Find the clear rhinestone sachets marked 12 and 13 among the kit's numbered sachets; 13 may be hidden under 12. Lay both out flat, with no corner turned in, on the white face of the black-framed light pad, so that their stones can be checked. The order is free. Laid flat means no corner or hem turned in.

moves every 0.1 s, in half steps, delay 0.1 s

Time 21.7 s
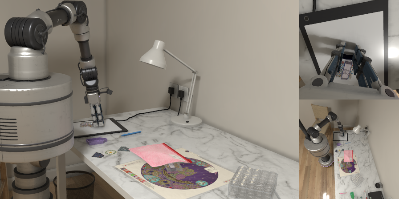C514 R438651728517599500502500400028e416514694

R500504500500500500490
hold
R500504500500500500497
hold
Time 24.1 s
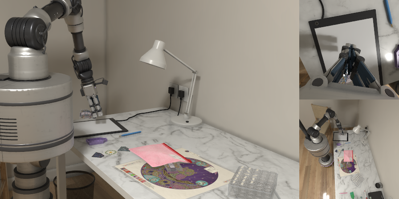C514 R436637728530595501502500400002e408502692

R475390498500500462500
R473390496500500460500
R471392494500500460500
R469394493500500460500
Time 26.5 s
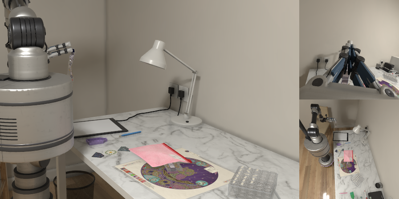C514 R402557724595471515516500401002e354499686

hold
hold
hold
hold
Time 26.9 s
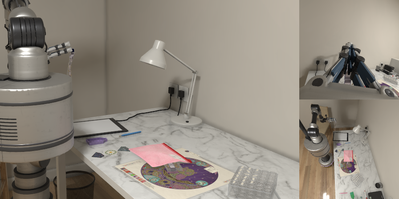C514 R402556723594469515516500401002e354500686

hold
hold
hold
hold
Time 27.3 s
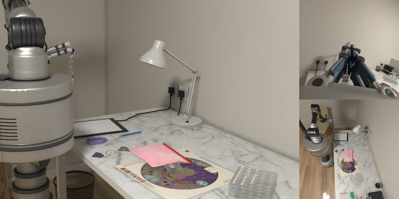C514 R402557723594469515516500401002e354500686

hold
hold
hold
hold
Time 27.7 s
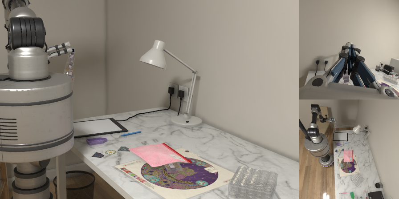C514 R402557723594469515516500401002e354500686

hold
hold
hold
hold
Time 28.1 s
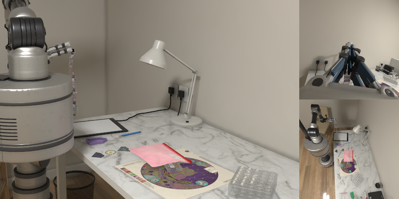C514 R402557723594469515516500401002e354500686

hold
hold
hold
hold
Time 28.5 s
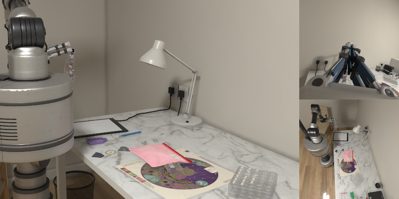C514 R402557723594469515516500401002e354500686

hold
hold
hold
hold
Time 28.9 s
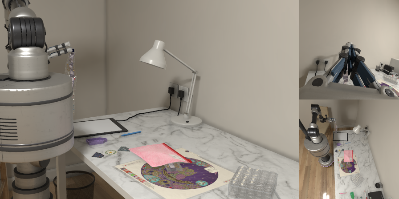C514 R402557723594469515516500401002e354500686

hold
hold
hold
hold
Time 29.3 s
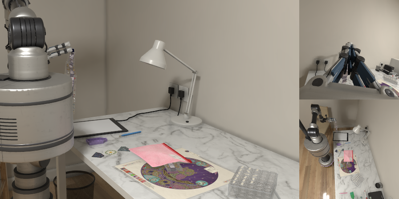C514 R402557723594469515516500401002e354500686

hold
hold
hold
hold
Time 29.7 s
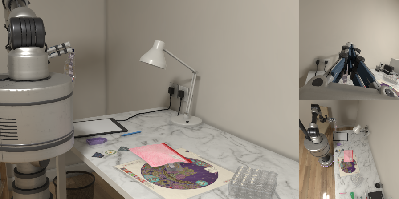C514 R402557723594469515516500401002e354500686

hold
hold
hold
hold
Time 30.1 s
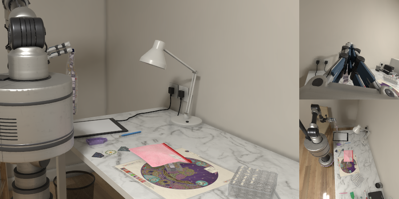C514 R402557723594469515516500401002e354500686

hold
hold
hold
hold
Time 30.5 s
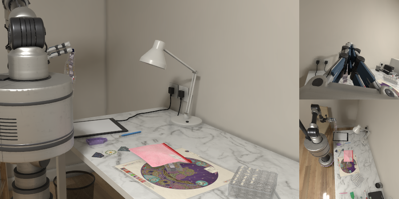C514 R402557723594469515516500401002e354500686

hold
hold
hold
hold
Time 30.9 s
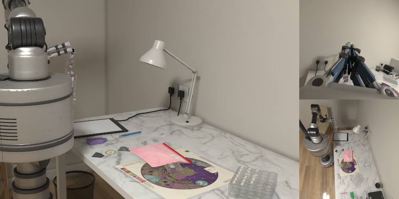C514 R402557723594469515516500401002e354500686

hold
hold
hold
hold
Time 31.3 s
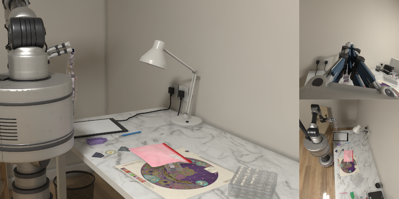C514 R402557723594469515516500401002e354500686

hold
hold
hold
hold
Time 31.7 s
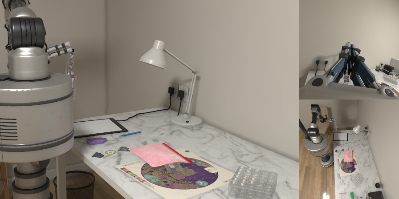C514 R402557723594469515516500401002e354500686

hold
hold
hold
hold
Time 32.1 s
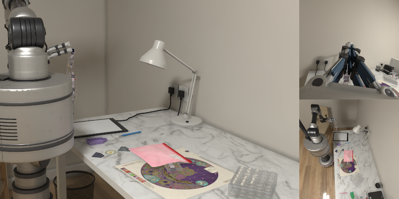C514 R402557723594469515516500401002e354500686

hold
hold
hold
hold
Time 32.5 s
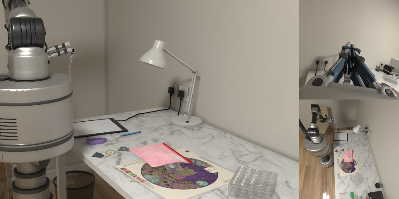C514 R402557723594469515516500401002e354500686

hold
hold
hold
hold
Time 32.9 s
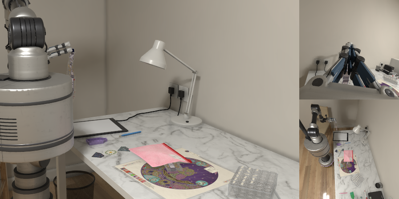C514 R402557723594469515516500401002e354500686

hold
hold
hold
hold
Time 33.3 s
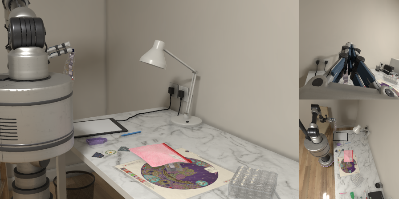C514 R402557723594469515516500401002e354500686

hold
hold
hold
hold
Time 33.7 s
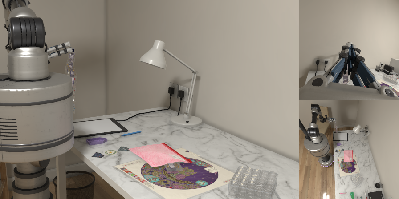C514 R402557723594469515516500401002e354500686

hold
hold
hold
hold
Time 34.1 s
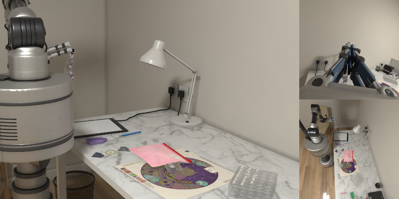C514 R402557723594469515516500401002e354500686

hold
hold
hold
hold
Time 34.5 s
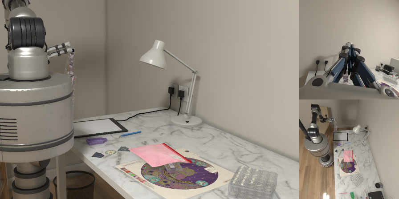C514 R402557723594469515516500401002e354500686

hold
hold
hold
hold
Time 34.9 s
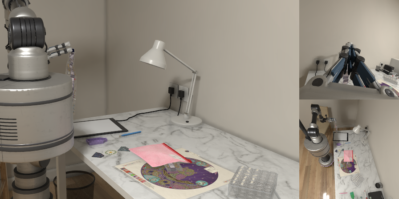C514 R402557723594469515516500401002e354500686

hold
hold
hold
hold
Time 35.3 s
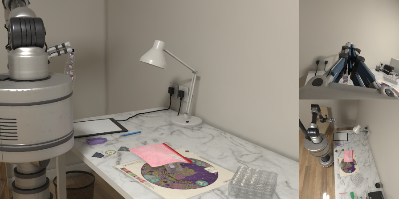C514 R402557723594469515516500401002e354500686

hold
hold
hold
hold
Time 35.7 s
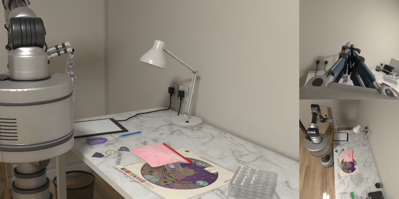C514 R402557723594469515516500401002e354500686

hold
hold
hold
R502500502501500504500
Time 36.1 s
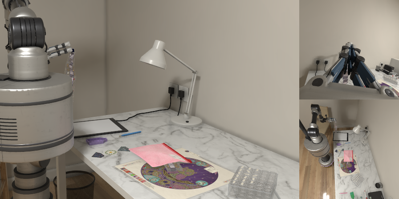C514 R402557723594469515516500401002e354500686

R506500501499502510500
R508500501498502516500
R508502501497502521500
R508502501498502525500
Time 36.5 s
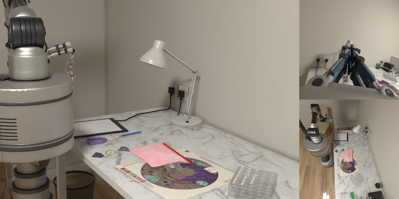C514 R403557724596475514515500401002e355497685

R510502501498504527500
R512502500496504529500
R512504500496504529500
R510504501496504529500
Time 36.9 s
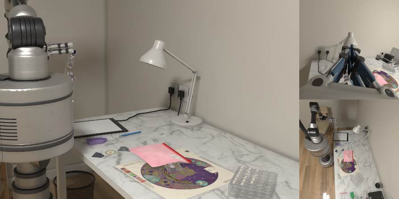C514 R405557724599493512512501401002e357489682

R510502501497504531500
R512502500497504531500
R512502500498506529500
R510502501498504527500
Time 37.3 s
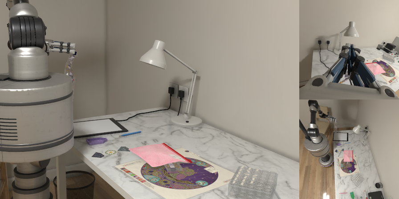C514 R407558724599513510510501400002e361479677

R509502503498504527500
R508502501497504523500
R508502501497504521500
R506502501498502516500
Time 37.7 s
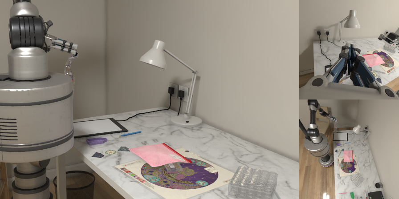C514 R409558724595531506506501400002e365473674

R504500499498500512500
R502500498499500506500
R500500500
hold
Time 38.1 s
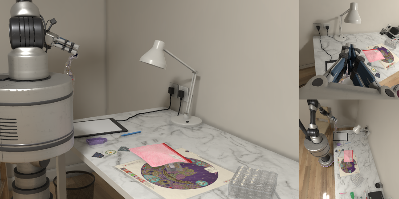C514 R410558724592539505505500400002e368470671

hold
hold
hold
hold
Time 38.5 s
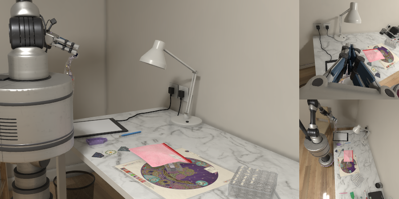C514 R410558724592539505505500400002e368470672

hold
hold
hold
hold
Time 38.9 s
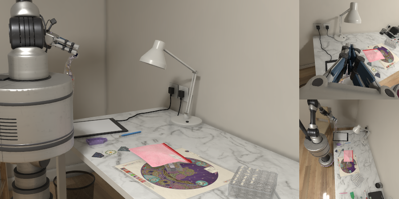C514 R410558724592539505505500400002e368470672

hold
hold
hold
hold
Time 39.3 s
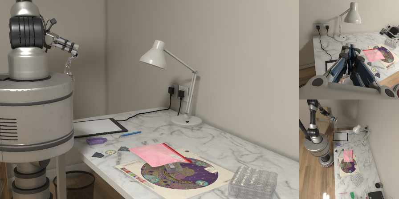C514 R410558724592539505505500400002e368470672

hold
hold
hold
hold
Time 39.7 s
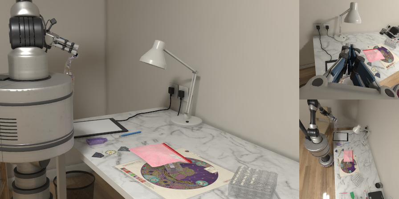C514 R410558724592539505505500400002e368470672

hold
R501502496500504500500
R503504491500510502500
R502504490500516502500
R502504488500518502500
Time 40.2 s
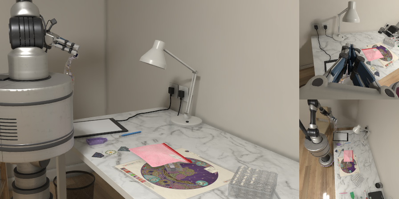C514 R410559723592540501501500400002e368470672

R504506485500520502500
R505506481500524502500
R505508479500528502500
R503508477500530502500
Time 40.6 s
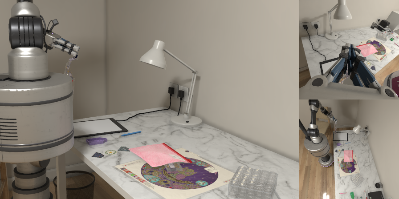C514 R411560720590541487486500401002e369472674

R502510475500534502500
R504508473500534502500
R504510475500534502500
R502510473501534504500
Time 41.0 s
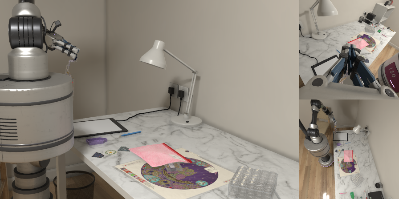C514 R411562715585542468464500407002e371476678

R500510476501536504500
R500508476502536502500
R500510476502534502500
R498510474500534502500
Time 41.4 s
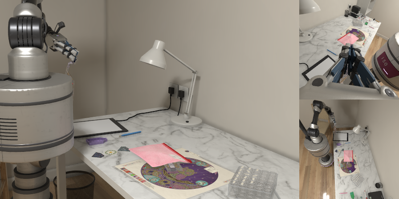C514 R412563710574544449443500418002e375480682

R496508476500532502500
R499508480500530502500
R497506482502526502500
R498506484502524502500
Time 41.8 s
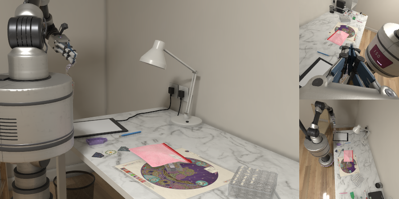C514 R411565705560546434426500432002e379483685

R498506486502520502500
R499504490500518502500
R499504492500514500500
R499502494500510500500
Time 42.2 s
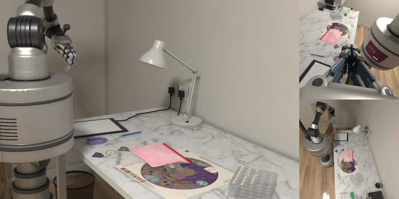C514 R411566703550547427418500443002e383484686

R499502496
hold
hold
hold
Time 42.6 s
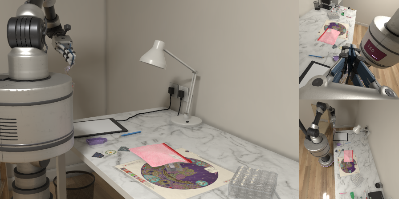C514 R411567702548547426416500446002e384484686

hold
hold
hold
hold
